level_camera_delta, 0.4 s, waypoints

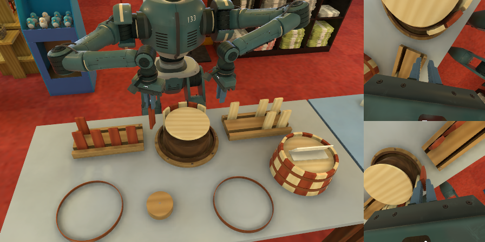R -111 646 741, 0 100 1, -95 0 31, 10. L 167 670 817, -1 100 -1, -34 0 94, 19. Base. Camera 830, 1 70 71, 100 -1 0

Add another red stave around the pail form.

R521521500499488499490 L568505513501521500500 B500500500
